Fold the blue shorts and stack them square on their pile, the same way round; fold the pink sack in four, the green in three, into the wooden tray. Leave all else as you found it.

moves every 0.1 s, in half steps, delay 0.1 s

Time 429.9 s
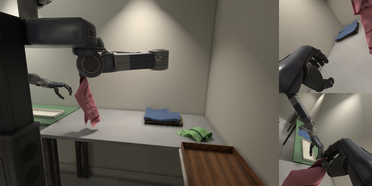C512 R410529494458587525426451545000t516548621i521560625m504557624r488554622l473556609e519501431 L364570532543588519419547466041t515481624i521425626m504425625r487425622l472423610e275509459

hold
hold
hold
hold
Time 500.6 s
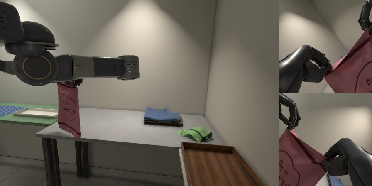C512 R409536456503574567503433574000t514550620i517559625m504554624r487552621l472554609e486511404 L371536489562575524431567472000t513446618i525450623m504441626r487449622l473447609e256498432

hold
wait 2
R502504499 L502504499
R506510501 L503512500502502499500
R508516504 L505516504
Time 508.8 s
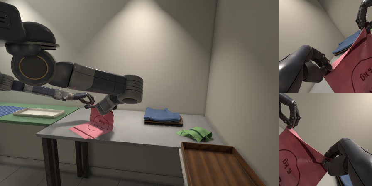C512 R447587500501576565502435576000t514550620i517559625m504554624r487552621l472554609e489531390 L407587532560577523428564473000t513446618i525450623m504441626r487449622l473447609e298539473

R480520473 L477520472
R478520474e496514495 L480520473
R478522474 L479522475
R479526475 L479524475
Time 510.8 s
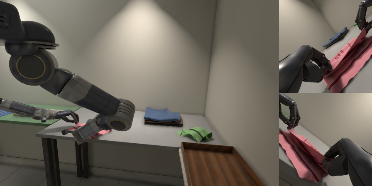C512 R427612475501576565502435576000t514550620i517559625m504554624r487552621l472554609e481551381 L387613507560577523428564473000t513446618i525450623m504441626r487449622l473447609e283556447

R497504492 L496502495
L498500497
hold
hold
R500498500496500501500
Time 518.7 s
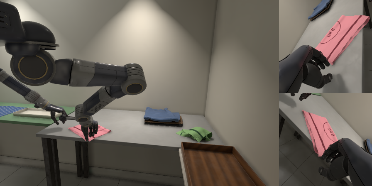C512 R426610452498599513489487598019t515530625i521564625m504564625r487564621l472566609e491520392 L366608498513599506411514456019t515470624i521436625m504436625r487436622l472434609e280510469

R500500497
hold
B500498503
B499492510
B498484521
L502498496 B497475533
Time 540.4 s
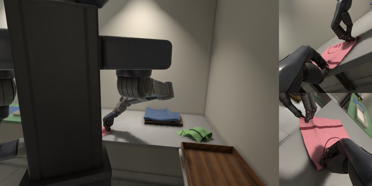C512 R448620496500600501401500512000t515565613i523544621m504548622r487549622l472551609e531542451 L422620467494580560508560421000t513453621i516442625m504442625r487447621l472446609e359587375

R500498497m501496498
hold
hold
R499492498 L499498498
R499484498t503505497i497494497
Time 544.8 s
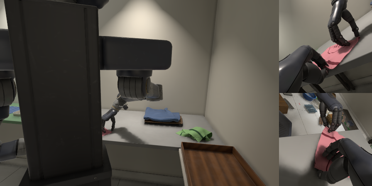C512 R447618493500600500414500448038t515520625i521574626m504573625r487574622l472576610e518546456 L422620467494580560508560421000t513453621i516442625m504442625r487447621l472446609e359587375

R500510497
R502512499
R502510499
R502508499500500497500
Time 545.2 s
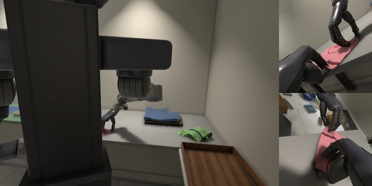C512 R447619493499600500414499448038t515520625i521573625m504573625r487574622l472576610e518546456 L422620467494580560508560421000t513453621i516442625m504442625r487447621l472446609e359587375

hold
hold
R502506499t500500499
Rm500501501
hold
Ri499500500
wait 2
R502506499498500501500m501502501
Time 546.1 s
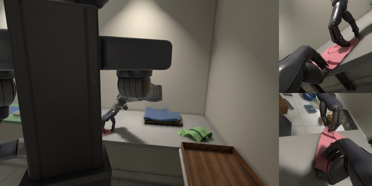C512 R447619493499600500414499448038t515520624i521573625m504573625r487574622l472576610e518546456 L422620467494580560508560421000t513453621i516442625m504442625r487447621l472446609e359587375

R502506499496500508500
R503506498496500508500
R503506498498500504500t500500501
R500506497498500501500t500501501i501499500m499498500r500494500l500494500
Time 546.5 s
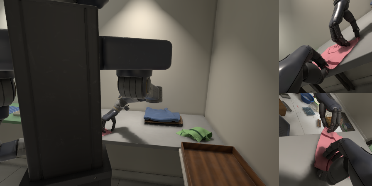C512 R448619493495600497415494448038t515521624i520573625m505574626r487574622l472576610e518548456 L422620467494580560508560421000t513453621i516442625m504442625r487447621l472446609e359587375

R496506495498500501500t501507499i501495499m499496498l500493500
R496506495t501515497i500491498m500494498r500494500
R495506494t502525493i499487497m500492498
R495502494497500502500t502522494i499489498m500493499r500498500l500498500
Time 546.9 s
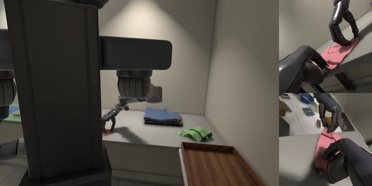C512 R447619493495600497415494448016t516535621i521564624m504568624r487567622l472569610e518548456 L422620467494580560508560421000t513453621i516442625m504442625r487447621l472446609e359587375

R495500494t502518493i500489497m500493498r500497500l500496500
R496502495500500503500t501510497i500492498m500494499r500495500l500495500
R496504495500500503500t500502501i500496500r500494500l500495500
R496506495t500500502m500497501r500495500l500495500
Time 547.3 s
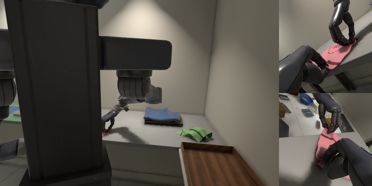C512 R446620492493600495415491449000t517547619i520556623m504560623r487561622l472563610e518549455 L422620467494580560508560421000t513453621i516442625m504442625r487447621l472446609e359587375

R496508495498500501500t500499502r500496500l500496500
R496508495500500503500t500499501i500498500m500498501r500496500l500496500
R496508495500500503500t500497502i500499501l500497500
R496506495497500502500t500499501i500498500m500499501r500497500
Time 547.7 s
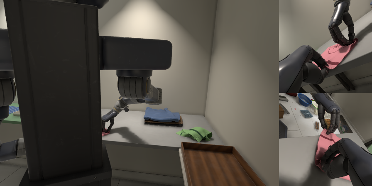C512 R445619492490599495415489449000t516545620i520555623m504557623r487557622l472559610e518550455 L422620467494580560508560421000t513453621i516442625m504442625r487447621l472446609e359587375

R495506494497500502500l501498500
R494508495497500502500t500506498i500495498m500497499r500498500l501498500
R496506495498500504500i500495499m500498500
R496506495498500504500t501513495i500491497m500496499
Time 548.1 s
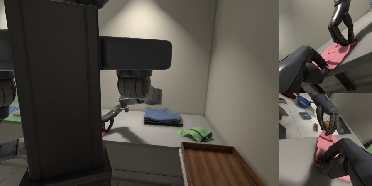C512 R445619491487599493415485449000t516546620i521554624m504555623r487554622l473556610e517551455 L422620467494580560508560421000t513453621i516442625m504442625r487447621l472446609e359587375

R496506495496500505500t502516493i499489496m500496499r500499500l500499500
R496506495496498508500t503521489i499486494m500494498r500498500l500498500
R496506495494500509500t504522488i499484493m500494498
R496506495496500508500m501494498r500498500l500498500
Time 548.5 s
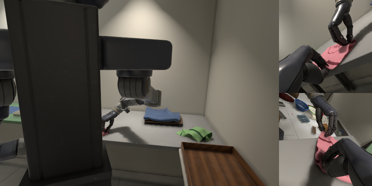C512 R444619491481598489416478450000t515549619i520555624m504552623r487552622l473554610e516553454 L422620467494580560508560421000t513453621i516442625m504442625r487447621l472446609e359587375

Rt505521488i499482492r500498500
Rt505521488m501494497l500498500
Rt504521488
Rt503516491i494491496m500493498r500499500
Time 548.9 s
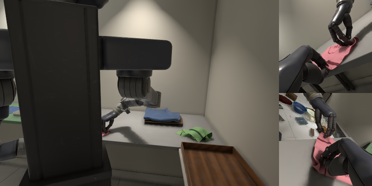C512 R443620490480597488417477450000t517558615i525545621m505551622r487551622l473552610e516554454 L422620467495580560508560421000t513453621i516442625m504442625r487447621l472446609e359587375

R502498499500500500500t498485509i496506505m499501503r500496500l500496500
Ri498505504m499500503
R499502498t501486508i500500502m500498502
Rt501489506i500496499m501496501
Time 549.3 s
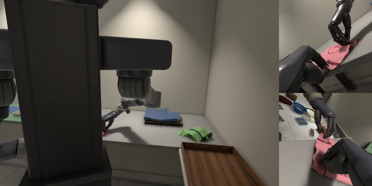C512 R443619490480597488417477450000t514557619i522551625m503550625r487547622l472549610e516554454 L422620467494580560508560421000t513453621i516442625m504442625r487447621l472446609e359587375

Ri499496499
Rt501491505
Rt502494502i498495498m501497498
Rt503507495i497486494m501493496
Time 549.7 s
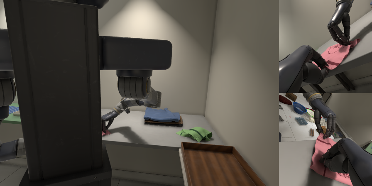C512 R443619490480597488417477450000t514557620i523552626m504549626r487547622l473549610e516554454 L422620467494580560508560421000t513453621i516442625m504442625r487447621l472446609e359587375

Rt505519487i496479490m501489494
Rt505521486i496478489m501488494
hold
Ri495479490
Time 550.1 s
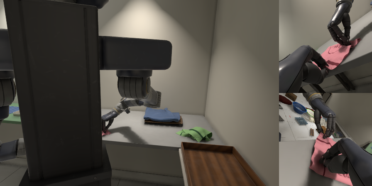C512 R443619490480597489417477450000t516557619i524550626m506548625r487547622l473549610e516554454 L422620467495580560508560421000t513453621i516442625m504442625r487447621l472446609e359587375

R503506498i495480490
R502508499
hold
R503506498
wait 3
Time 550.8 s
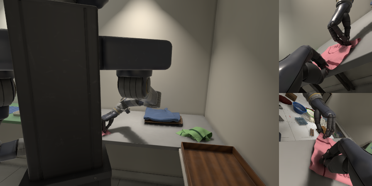C512 R443619490480597489417477450000t516557619i523550625m506548625r487547622l473549610e516554454 L422620467495580560508560421000t513453621i516442625m504442625r487447621l472446609e359587375

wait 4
B500501499
B500507490
B501519476
B501531460
B502541447
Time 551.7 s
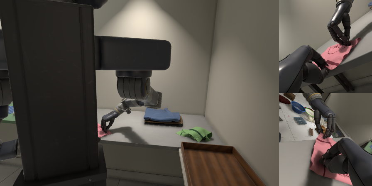C512 R446619489478597490414476455000t516557619i523549625m506548625r487547622l473549610e516554447 L423620467498580560502560420000t513453621i516442625m504442625r487447621l472446609e353587379

B503549437
Lr500501500 B504553432
B504552432
B504549436
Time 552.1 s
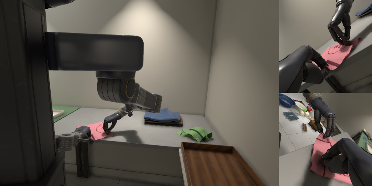C512 R450619482478597494407477471000t516557619i523549625m506548625r487547622l473549610e511554427 L424620465509580560489560421000t513453621i516442625m504442625r487448621l472446609e339587393

Lm501510495 B503543443
B502534454
B501524469
B500512485
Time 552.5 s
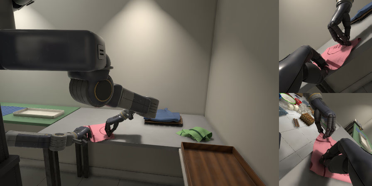C512 R453619477477597498404477486000t516557619i523549625m506548625r487547622l473549610e506554413 L424620464519580557476560424000t513453621i516442625m504442625r487448621l472446609e330587404

hold
hold
hold
hold
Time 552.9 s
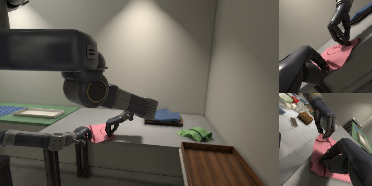C512 R454619476476597498404476488000t516557619i523549625m506548625r487547622l473549610e506554413 L425620463519580557475560424000t513453621i516441625m504442625r487448621l472446609e330587405

hold
hold
hold
hold
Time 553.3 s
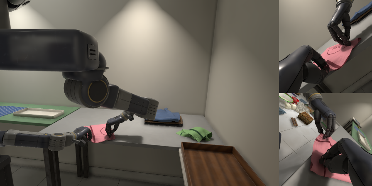C512 R454619476477597498404477488000t516557619i523549625m506547625r487547622l473549610e506554413 L425620463519580557475560424000t513453621i516441625m504442625r487448621l472446609e330587405

R499500498500500500500
hold
R499500498
Rm499489494
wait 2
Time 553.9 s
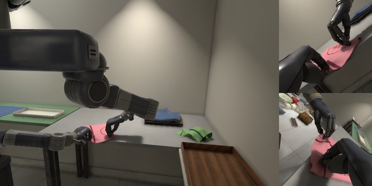C512 R454619476477597498404476488000t515557619i523549625m505547625r487547622l473549610e506554413 L425620463519580557475560424000t513453621i516441625m504442625r487448621l472446609e330587405

B500503496
B502514483
R499500498i496480490 B504528465
B506540450
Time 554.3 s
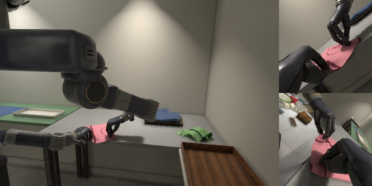C512 R456619474476597499403476493000t515557619i523549625m505547625r487547622l473549610e503554409 L426620463522580556471560426000t513453621i516441625m504442625r487448621l472446609e327587410

B507548441
B508552437
Rt505520487 B508549439
B507542448
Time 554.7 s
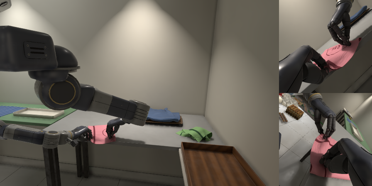C512 R456619469477597503403477511000t515557619i522549625m505547625r487547622l473549610e492554395 L425620463532580551458560432000t513452620i516441625m504442625r487448621l472446609e319587429

B505530462
B503516479
Lt506475486
hold
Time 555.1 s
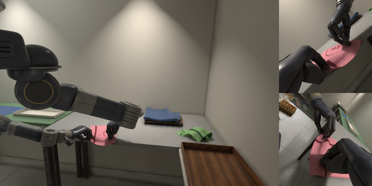C512 R456619467477597505404477518000t515557619i522549625m505547625r487547622l473549610e487554390 L425620464536580548453560436000t513452620i516441625m504442625r487448621l472446609e317587437

hold
hold
hold
R496498501
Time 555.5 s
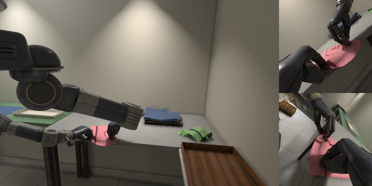C512 R457619466477597505404476518000t515557619i522549625m505547625r487547622l473549610e487554390 L426620463536580548453560436000t513452621i516441625m504442625r487448621l472446609e317587437

hold
hold
hold
hold
hold
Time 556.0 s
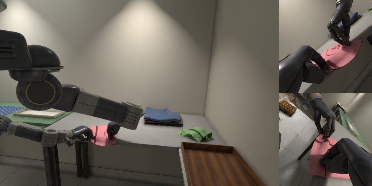C512 R457619467477597505404477518000t515557619i522549625m505547625r487547622l473549610e487554390 L426620464536580548453560436000t513452621i516441625m504442625r487448621l472446609e317587437

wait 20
R499492498t504517489i497481491m500490495
R499484498t504514492i497484492m500491495
R499474498t502506497i498488495m499495497r500503500l499503500
R498470497t500493502i498496498m499501499r500506500l500505500
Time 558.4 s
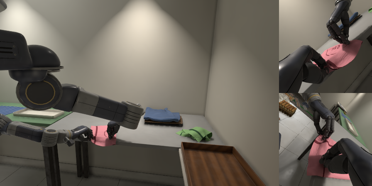C512 R457615467477597505404477518000t515557619i523549625m504547625r487548622l472550610e488553390 L426620464536580548453560436000t513452621i516441625m504442625r487448621l472446609e317587437

R498476497501502502500t500478505i499508500m499512500r500509500l500511500
R499484496501506502500t500483505i498505500m500507500r500505500l500505500
R501488492502512503500t500474506i501512502m500510501r500511500l500509500
R502490486502516506500t499478506i501509503m499509503r500505500l500504500
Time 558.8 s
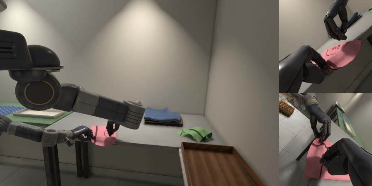C512 R457612465476597508406474524000t514555616i522550623m504550622r487559622l472560610e490553386 L426620464536580548453560436000t513452621i516441625m504442625r487448621l472446609e317587437

R505492484503522508500t499471506i502514503m499513503r500509500l501507500e513510453
R506494481504526509500t499476506i502512504m499511504r500501500l500502500
R506496478505528511500t498469506i503518504m500512503r500508500l500508500
R506496478505530511500t499486503i500508502m500506502r500501500l500503500
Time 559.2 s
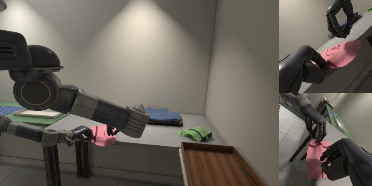C512 R459611462471595515413468538015t513532622i524562627m503561625r487564622l472565610e492556373 L426620463536580548453560436000t513452621i516441625m504442625r487448621l472446609e317587437

R507496480504532512500t500489501i499510500m500511500r500508500l500509500
R507498482505530514500t501498501i498503499m500505500r500502500l500503499e494524440
R507498485507528512500t501492501i498508499m501509500r500508500l500508499
R506498488508526511500t501498501i499503499m501503500r500503500l500502500
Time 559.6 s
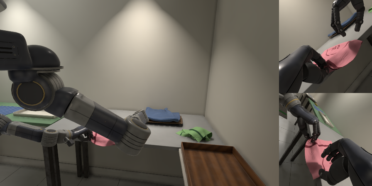C512 R461610459467591525428458555032t513523623i522570627m503570626r487570622l472572609e491562359 L426620463536580548453560436000t513452621i516441625m504442625r487448621l472446609e317587437

R506502491511524512500t501495501i499506500m500506500r500506500l500506500
R506506491512524513500i499503500m500503500r500503500l500503500
R507510492514524512500t501497501i499503499m500503500r500503500l500504500
R507514492515522511500t501497501m500502500r500502500
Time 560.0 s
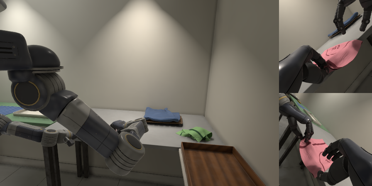C512 R462612458465584542446445563043t514518624i521576626m504576626r487576622l472579609e484571349 L426620463536580548453560436000t513452621i516441625m504442625r487448621l472446609e317587437

R504516495511516509500t501498500i500502499l500502500
R500518497508510507500e479520491
R499524498
R497526500
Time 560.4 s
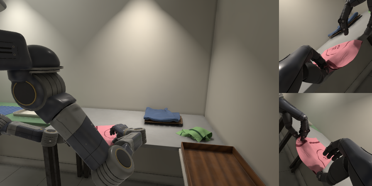C512 R463616458464580548452440564046t515516624i521577625m504577626r487577622l472580609e478577345 L426620464536580548453560436000t513452621i516441625m504442625r487448621l472446609e317587437

R496522501
R497516500
R497508500
hold
